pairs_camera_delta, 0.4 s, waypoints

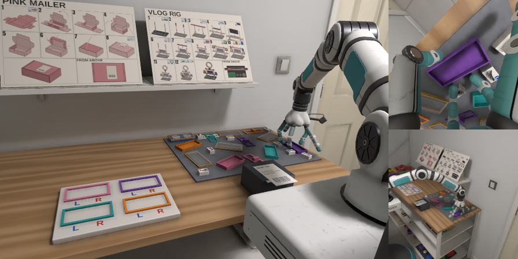R 435 57 1132, -5 94 34, -96 6 -29, 65, tips 0 -40 147, 113 -36 129, 24 33 147, -24 33 147, -113 -36 129. Base. Camera 453, 4 -94 -34

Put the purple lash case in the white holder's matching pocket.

position x=+0 y=+6 z=+2 rotation rx=+0.1 ry=+0.0 rz=+0.0 grip=-1 thumb thumb_x=+0 thumb_y=+2 thumb_z=+0 index index_x=+0 index_y=+0 index_z=+0 middle middle_x=-1 middle_y=-1 middle_z=+0 ring ring_x=+1 ring_y=-1 ring_z=+0 little little_x=+0 little_y=+0 little_z=+0 | base forward=+0 left=+0 turn_left=+0.0
